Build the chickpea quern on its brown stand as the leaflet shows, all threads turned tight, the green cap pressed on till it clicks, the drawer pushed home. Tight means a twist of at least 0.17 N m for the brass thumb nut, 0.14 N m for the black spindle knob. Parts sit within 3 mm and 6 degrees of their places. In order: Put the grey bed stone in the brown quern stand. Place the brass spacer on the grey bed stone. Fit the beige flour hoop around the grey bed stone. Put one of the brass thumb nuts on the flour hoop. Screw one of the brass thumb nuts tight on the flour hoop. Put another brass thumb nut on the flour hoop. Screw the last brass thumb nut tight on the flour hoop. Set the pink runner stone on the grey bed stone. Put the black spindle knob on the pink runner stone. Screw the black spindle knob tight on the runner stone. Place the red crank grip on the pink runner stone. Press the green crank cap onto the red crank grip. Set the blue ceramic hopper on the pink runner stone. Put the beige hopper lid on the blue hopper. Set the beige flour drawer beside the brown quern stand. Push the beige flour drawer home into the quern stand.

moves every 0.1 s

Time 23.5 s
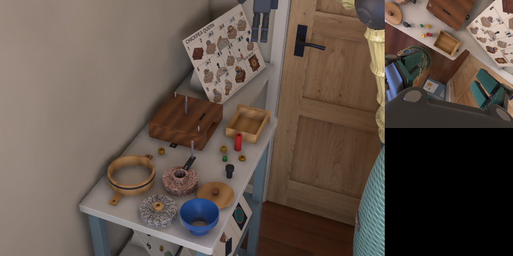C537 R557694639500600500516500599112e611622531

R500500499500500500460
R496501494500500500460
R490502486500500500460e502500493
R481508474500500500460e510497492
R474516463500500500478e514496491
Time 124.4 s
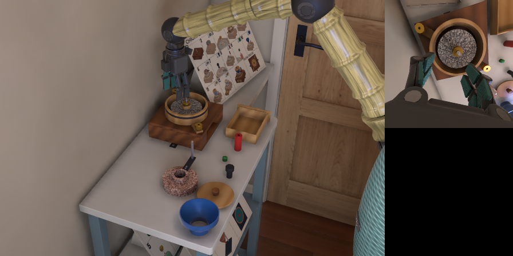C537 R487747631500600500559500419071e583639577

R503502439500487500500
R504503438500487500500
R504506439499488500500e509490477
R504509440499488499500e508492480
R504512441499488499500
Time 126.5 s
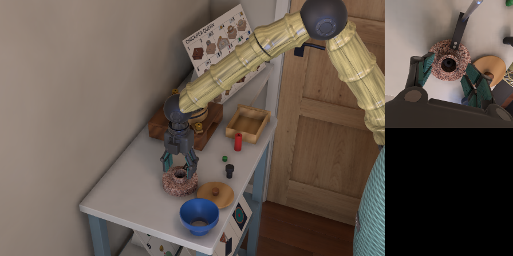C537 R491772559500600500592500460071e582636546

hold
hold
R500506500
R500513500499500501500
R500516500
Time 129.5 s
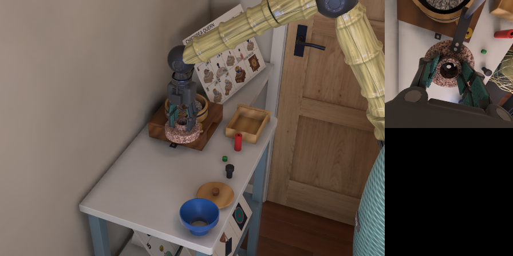C537 R493748595500600499592500460051e593630566

R504468559e511499531
R504473560e509502532
R504478561e506505532
R504487561e502508533
R504498557e498511532
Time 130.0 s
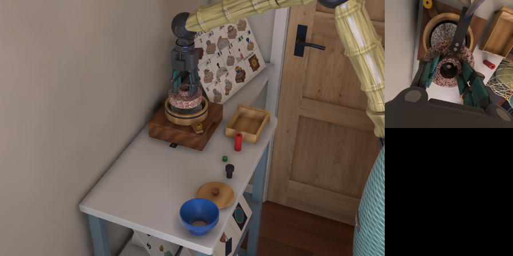C537 R495739627500600499592500460051e598632583

R503511539e495511524
R502519520e493509514
R501512505e494505505
R500501499e497502501
hold
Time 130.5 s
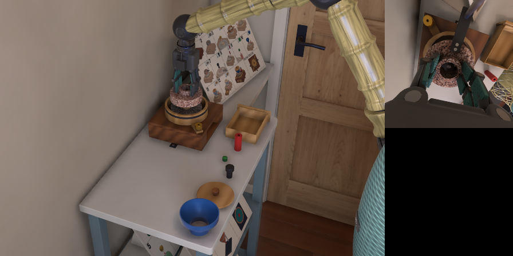C537 R496745636500600499592500460051e595636591

hold
hold
hold
hold
R501496498
hold
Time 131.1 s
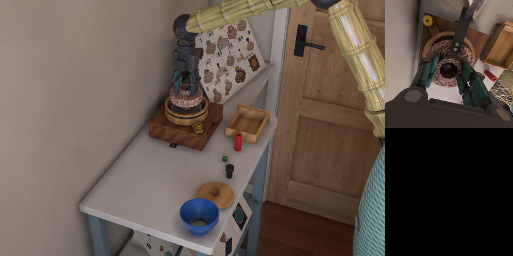C537 R496745636499600499592500460051e596636591

hold
hold
R501502498
R501507498501500499500
R500509499
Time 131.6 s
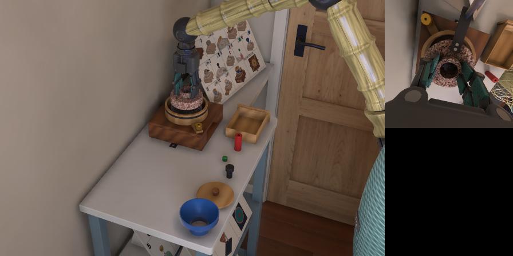C537 R496748635500600500592500460051e595636590

R500507499
R501507499
R501507499
R500507499
R500506499
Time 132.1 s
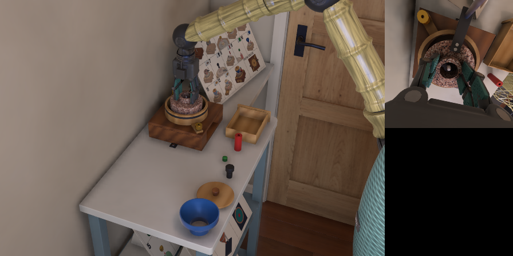C537 R496753636500600500592500460051e592638591

R501503499
hold
hold
R501501499500500500514
hold
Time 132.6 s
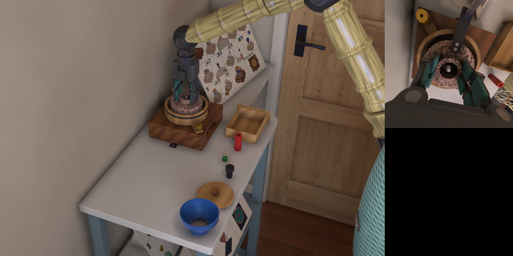C537 R496755635500600500592500460058e592638591

hold
hold
hold
R500499500
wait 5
R500500500
hold
hold
hold
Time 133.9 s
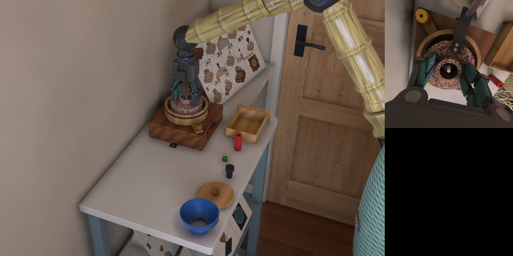C537 R496755636500600500592500460066e592638591

R500487499
R502477497500498500482
R508478485500487500500e519488500
R515488471500475500500e526486504
R522499460500465500500e531485506
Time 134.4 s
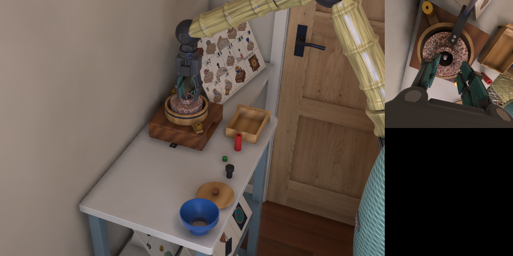C537 R498748631500600500596500473048e599634591

R526507452500458500500e532487510
R527512448500454500500e530491513
R527514448499454500500e526495515
R528517448499454499500e522499517
R528519448500454499500e517501519
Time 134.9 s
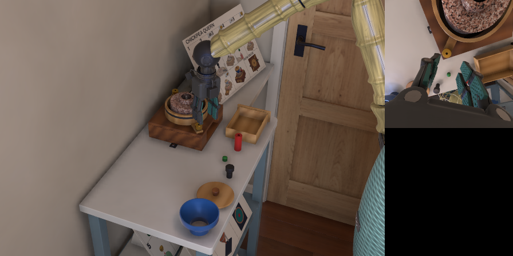C537 R514754602499600500581500558048e614629597

R528521448500454499500e512504519
R527522448499454499500e506506519
R527524449499455499500e500508518
R525525452499458500500
R520524462499467500500
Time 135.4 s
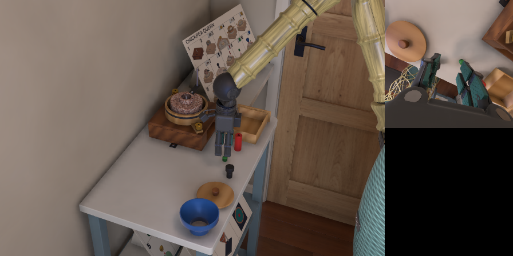C537 R528766574499600500510500600048e616631605

R513520474499478499500
R507512487499489499500
R502505496
hold
hold
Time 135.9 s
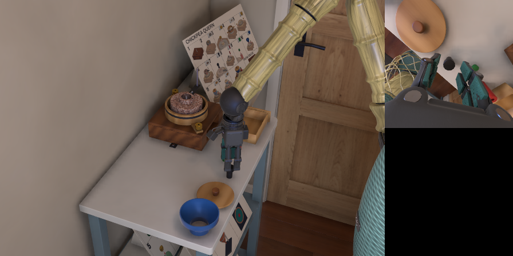C537 R532772567500600500489500599048e613633606

hold
hold
hold
R500500500
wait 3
R500507500
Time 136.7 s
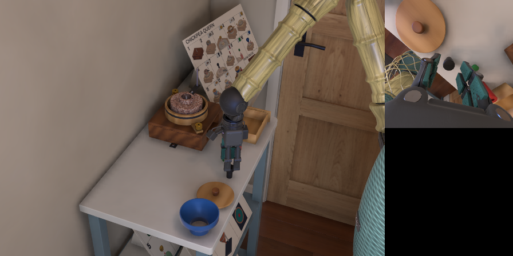C537 R532772567500600499489501599048e613634606

R500514500
R500516500
R500513500e491506502
R501507500e496504503
Re499502501
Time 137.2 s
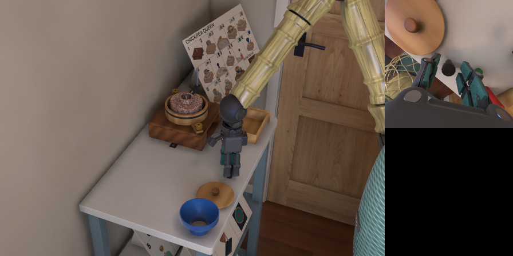C537 R532779568500600499489501599048e608636606

R500500499
hold
hold
hold
R500500500500500500460
R500500500500500500460
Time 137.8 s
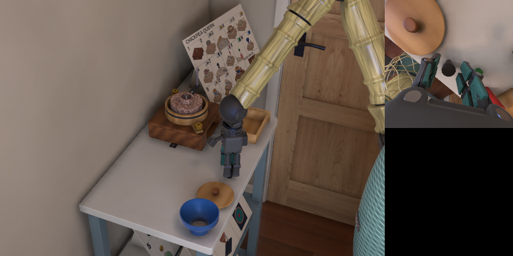C537 R532779568500600499489501599045e608636606

R500500500500500500460
R500500499500500500473
hold
hold
hold
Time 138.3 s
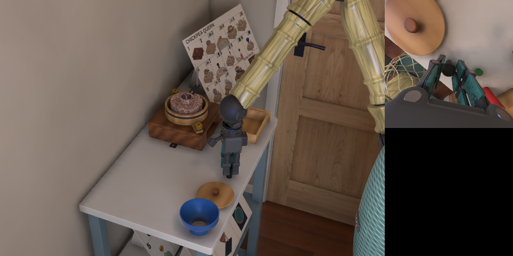C537 R532779567500600499489501599027e608636605

hold
R499491503500497500500
R496481509500492500500
R489472522500481500500
R481469534500470500500
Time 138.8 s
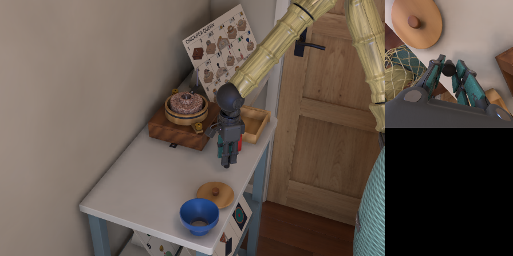C537 R528770574500600499469501595027e614637613

R477468542500463499500
R475468546501460500500e514532549
R474468547501458500500
R474470548501457500500
R474472548501457500500
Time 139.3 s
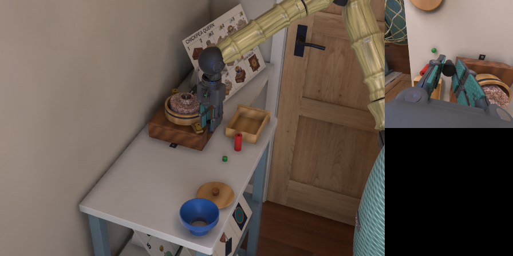C537 R516754597500600499416500553027e621654637

R474474547501458500500e499530527
R474475546501458500500e496534527
R475477546500459500500e493530521
R475480545500459500500e491523514
R475482544501459500500e488518509
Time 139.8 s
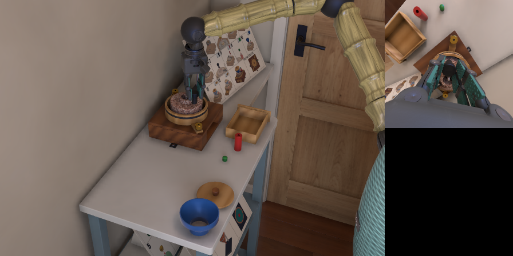C537 R502741625500600499404500471027e619669650

R479490538501465501500
R484501528501475501500
R491505516501485500500
R496503504
hold
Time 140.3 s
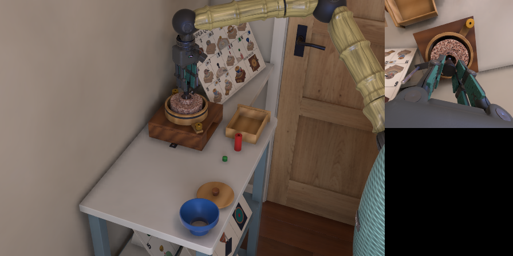C537 R496741636500600500418500442027e615675652

R500499498
hold
hold
R500503500
R500507499500499501500
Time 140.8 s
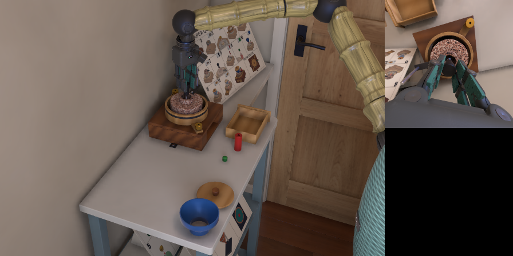C537 R496741636500600500418500442027e614675652

R500508499500496501500
R500506500500493500500
R500504500500492500500
R500504499500492500500
R500505499500491500500
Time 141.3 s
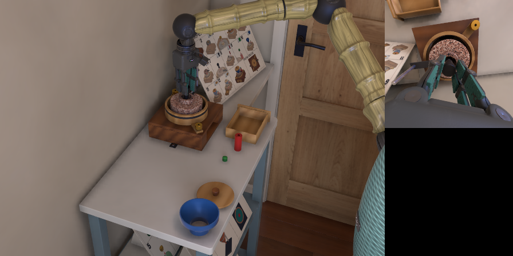C537 R496745636500600500427500432027e614676653

R500505499500491500500
R500504499500491500500
R500504499500492500500e500507504
hold
hold
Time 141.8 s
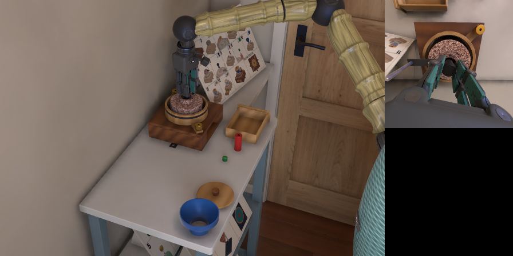C537 R496746636500600500436500423027e614679654

R500502500500522501500
R500502500500545501500
R500502500500554500500e499486490
R499502500500555500500
R499502500500555500500e499484489
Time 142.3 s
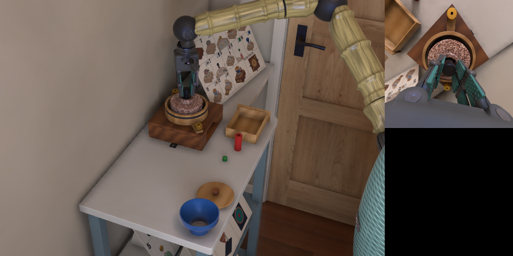C537 R496746636500600500400500496027e614673650

R499502500501555500500
R500502500501554500500e498482486
R500502500501554500500
R500502500501556500500
R500502500501557500500e496480480
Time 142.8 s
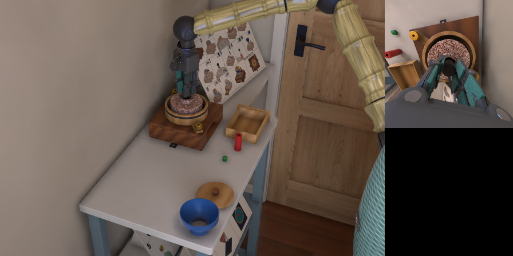C537 R496747636500600500445500583027e613662642

R499502500501557500500
R500502500501557500500
R500502500501557500500e492478474
R500502500501557499500
R500502500500557500500
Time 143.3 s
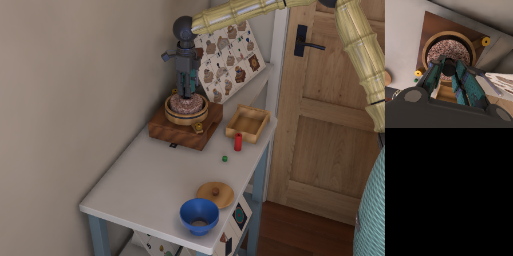C537 R496747636500600500537500593027e610651629

R499502500501557500500e488480468
R499502500501557499500
R500502500500557500500
R500502500501557500500e485483462
R500502500501557499500
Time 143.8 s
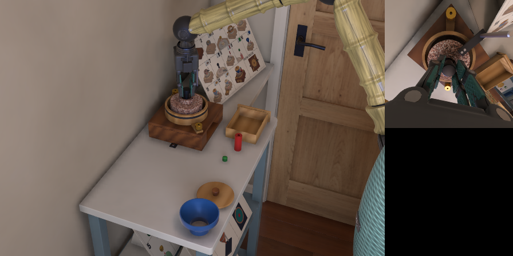C537 R496747636500600499600500502027e604641611

R500502500500557499500e481488460
R500502499501557499500
R500502499501557499500e479492457
R500502499501557499510
R500502500501542499500
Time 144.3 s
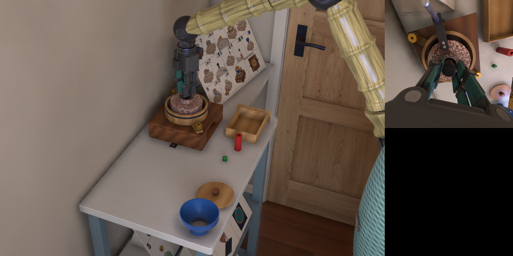C537 R496747636499600499558500419028e594636589

R499501500501519499500
hold
hold
R501500499500485500500e507501514
R500500498500462500500
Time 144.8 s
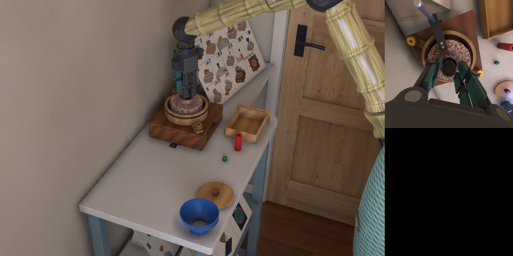C537 R496747635500600500558500418037e593636587

R501500500500448500500
R501500501500444500500e519507542
R500499500500443499500
R500499500500443499500
R500500499500443500500e516515540
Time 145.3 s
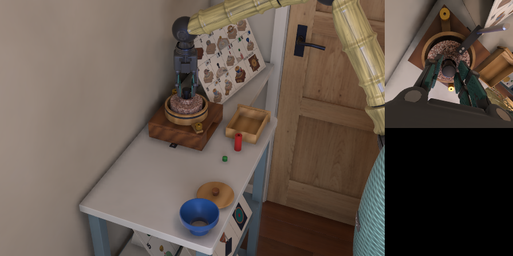C537 R496747636501600500599499511037e602640607

R500500499499443500500
R500500500499443500500
R500500500500444500500e512520535
R500500499500444500500
R500500499500443500500
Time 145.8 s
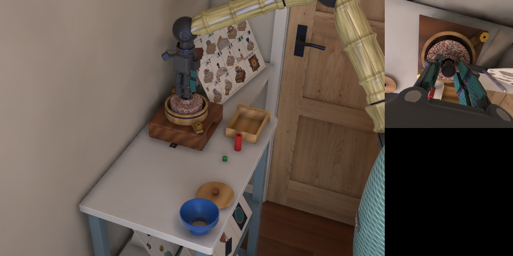C537 R496747636500600500548500588037e609650627

R500500499500443499500e507522529
R500500499500443499500
R500500500500443500500
R500500499499443500500e506523523
R500499499500444500500
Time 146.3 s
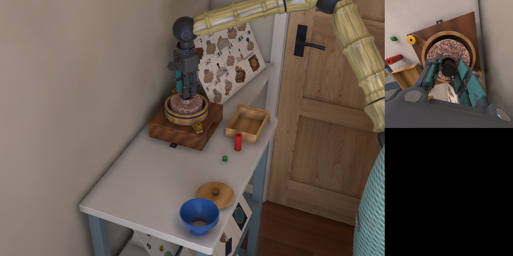C537 R496747636500600500445500584037e613662641

R500500500500446500500e503521519
R500500499500446499500
R500500499500446500500
R500500498500446500500e502520515
R501500499500446500500
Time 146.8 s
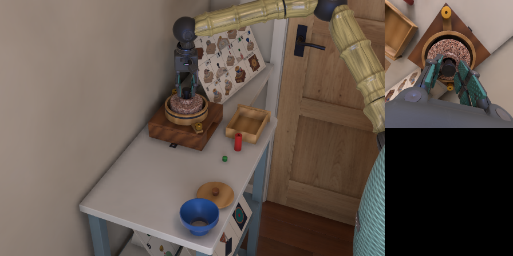C537 R496747636499600500401499486037e614672650

R500500500500446499500
R500500499500447499500e499515509
R500500498500453500463
R500500499499472500500
R500499500
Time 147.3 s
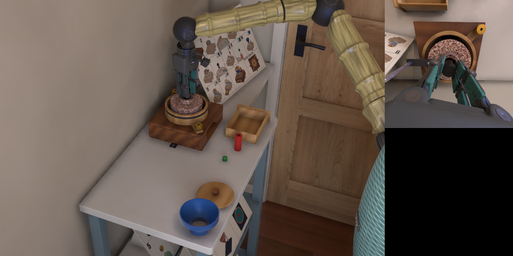C537 R496747636500600500437500422027e614679654

R500499499500499500500
hold
hold
hold
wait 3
R500498499500522500500
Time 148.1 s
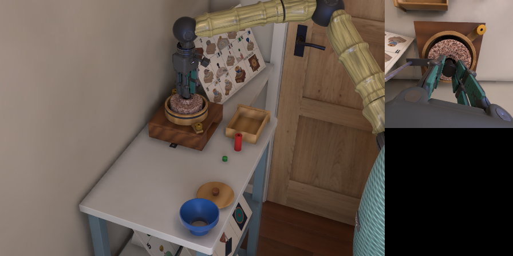C537 R496747636500600500434499425027e614679654

R500499499500544500500e500490494
R500499498501552500500
R500499499501553500500
R500499499500554501500e500484489
R500499499501554500500
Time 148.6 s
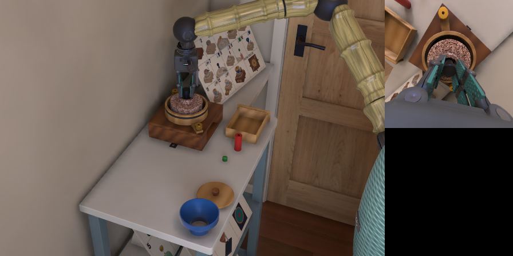C537 R496747636500600500401500514027e614672649

R500498499500554500500e498482486
R500499499501554500500
R500499499501555500500e497480483
R500499499501556500500
R500499499501557500500e496479479
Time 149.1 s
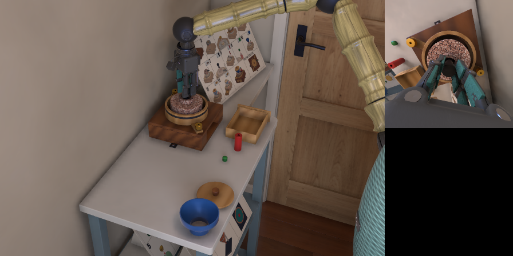C537 R496747636500600500461500592026e613661641

R500499499501557500500
R500498499501557500500
R500499499501557500500e493477472
R500499499501557500500
R500499499501557500500e490479469
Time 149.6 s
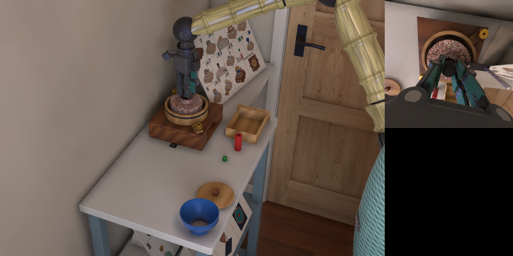C537 R496747636500600499563500578026e609650627

R500499499501557500500
R500498499500557500500
R500498499501557499500e486483463
R500499499501557499500
R500499499501557500500
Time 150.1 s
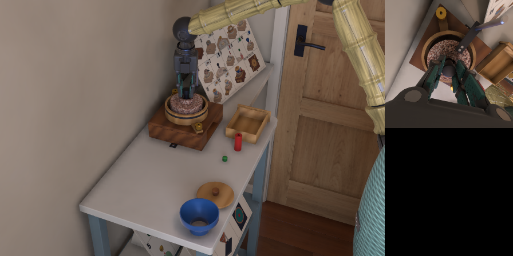C537 R496748636500600499598500482026e602640608

R500499499501556500500e482488458
R500499499501556499500
R500499499501557499500e480494458
R500498499501544499511
R500498499501521500500
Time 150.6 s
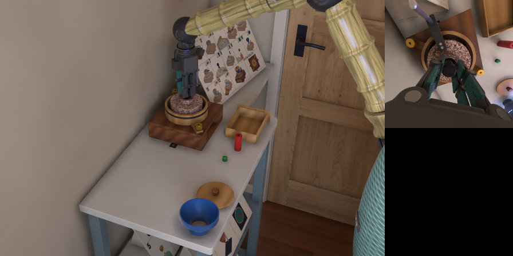C537 R496747636500600499545499411031e593636588

hold
hold
R500501500500487499500
R500501499500464499500
R501500500500448500500e518505538
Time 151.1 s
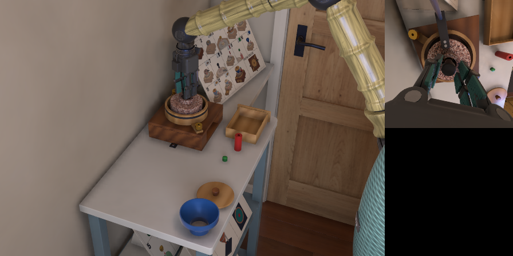C537 R496747635500600500572500430038e595636591

R501499501500444500500
R500499500500443500500e519510542
R500500499500443499500
R500500500499443499500
R500500500499443500500e515517539
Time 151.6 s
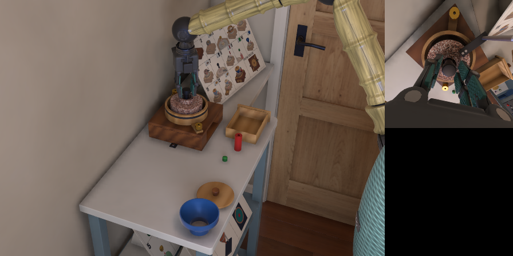C537 R496747636501600500595499530038e604642612

R500500500500444500500
R501500499500444500500e512520536
R500500498500443500500
R500500500500443500500
R500499500500443499500e508523529
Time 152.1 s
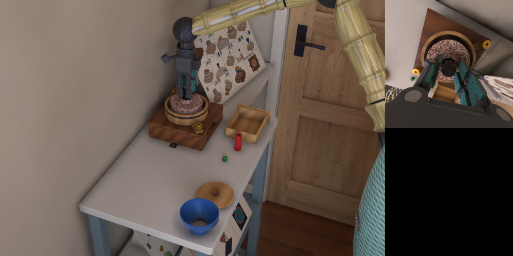C537 R496747636500600501519499598038e610652630

R500499499500443499500
R500500499499444500500
R500500499499444500500e505523523
R500500499500444500500
R500500499500445500500e503521518
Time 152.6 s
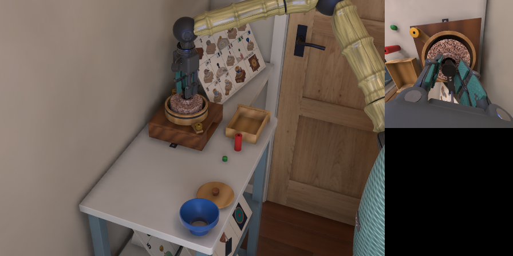C537 R496747636500600500431500572038e613664643

R500500499500445500500
R500500499500446500500
R500500499500446499500e500519514
R500499499500446499500
R500500500500446500500
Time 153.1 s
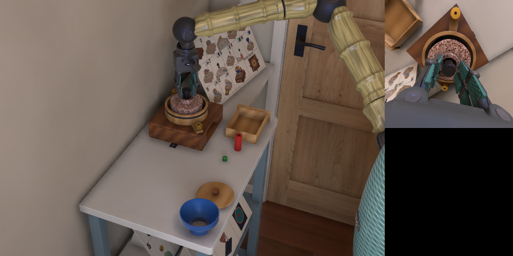C537 R496747636500600500405500469038e614674651

R500500499500447500500e501516510
R500499498500452500462
R500500499500470500500
R500500499500489500500
R500500499
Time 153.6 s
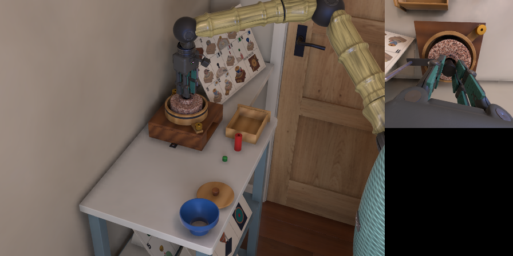C537 R496747636499600500437500422027e614680654

hold
hold
R500500499500522500500
R500500499500544500500e500490494
R500500499500552500500
R500500499500553500500
